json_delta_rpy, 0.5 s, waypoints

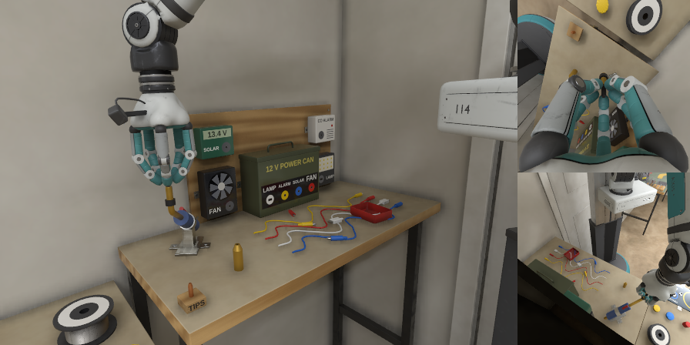R 614 -229 1061, 0 0 -100, 9 -100 0, 16, tips 0 -16 147, 15 -5 147, 10 13 147, -9 13 147, -15 -5 147. Camera 529 363 1194, -14 -96 -23, -99 15 -4

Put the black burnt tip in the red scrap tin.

{"arm": {"position": {"x": 0.3, "y": -0.5, "z": 0.0}, "rotation": {"roll": 0.4, "pitch": 0.2, "yaw": -58.2}, "thumb": {"thumb_x": 0.0, "thumb_y": 0.2, "thumb_z": 0.0}, "index": {"index_x": 0.4, "index_y": -0.1, "index_z": 0.0}, "middle": {"middle_x": 0.1, "middle_y": 0.4, "middle_z": 0.0}, "ring": {"ring_x": -0.3, "ring_y": 0.5, "ring_z": 0.0}, "little": {"little_x": -0.7, "little_y": 0.0, "little_z": 0.3}}}
